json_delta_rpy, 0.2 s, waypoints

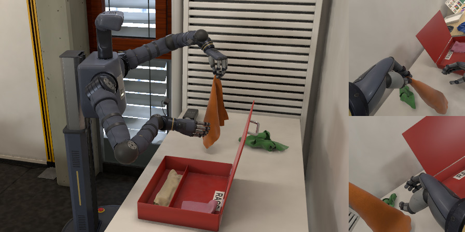R 522 -123 992, 73 62 -28, 67 -73 13, 43, tips 15 18 124, 21 76 125, 4 76 125, -13 76 122, -28 78 109. L 584 10 1191, 10 -25 -96, -71 66 -24, 0, tips 15 -42 125, 22 -52 126, 4 -51 126, -12 -47 122, -28 -49 110. Base. Camera 482 -1881 1747, -5 92 -38, 100 6 0

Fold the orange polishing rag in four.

{"right": {"position": {"x": 0.8, "y": -0.2, "z": -0.2}, "rotation": {"roll": 0.0, "pitch": 0.0, "yaw": 1.5}, "thumb": {"thumb_x": -0.1, "thumb_y": -0.4, "thumb_z": 0.1}, "index": {"index_x": -0.2, "index_y": 0.7, "index_z": -0.1}, "middle": {"middle_x": 0.0, "middle_y": 0.2, "middle_z": -0.2}, "ring": {"ring_x": 0.0, "ring_y": 0.2, "ring_z": 0.0}, "little": {"little_x": 0.2, "little_y": -0.1, "little_z": -0.1}}, "left": {"position": {"x": -0.9, "y": 1.3, "z": -0.2}, "rotation": {"roll": 0.7, "pitch": 0.3, "yaw": -8.0}, "thumb": {"thumb_x": 1.9, "thumb_y": -22.8, "thumb_z": -9.6}, "index": {"index_x": -2.6, "index_y": 14.3, "index_z": -5.9}, "middle": {"middle_x": 0.4, "middle_y": 6.9, "middle_z": -3.4}, "ring": {"ring_x": 0.0, "ring_y": 0.1, "ring_z": 0.0}}}
